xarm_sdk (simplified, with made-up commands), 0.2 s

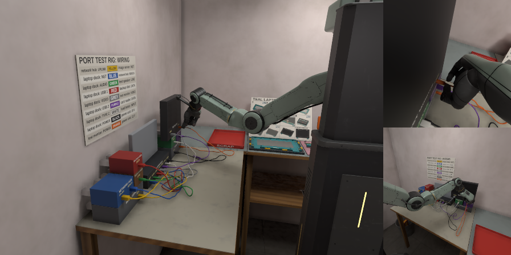R 493 689 145, -6 39 -92, 100 0 -7, 1, tips 22 41 127, 24 72 129, 8 52 83, -13 49 75. Base. Camera -871 314 545, 94 23 -27, 24 -97 1
arm.set_servo_cartesian([493.0, 689.0, 145.1, -175.7, -22.8, 88.1])
arm.set_gripper_position(10)
arm.move_thumb(22.3, 41.4, 127.1)
arm.move_index(24.5, 72.0, 129.2)
arm.move_middle(8.5, 51.8, 83.0)
arm.move_ring(-13.3, 48.8, 74.6)
base.move(0.0, 0.0, 0.0)

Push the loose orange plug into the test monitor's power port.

arm.set_servo_cartesian([491.9, 682.9, 149.8, -175.7, -22.7, 88.2])
arm.set_gripper_position(191)
arm.move_thumb(22.2, 26.1, 129.0)
arm.move_index(21.5, 87.8, 129.7)
arm.move_middle(7.5, 53.1, 89.4)
arm.move_ring(-13.3, 48.2, 79.8)
